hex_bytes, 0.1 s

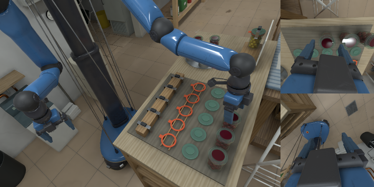R -470 584 365, 0 100 0, -86 0 -52, 94. L 265 586 379, 9 99 -10, -73 0 -69, 80. Base. Camera 719, -14 73 67, 98 19 0

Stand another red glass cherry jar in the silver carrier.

8008008008008008000007FB7FF82F80080080025F800800800
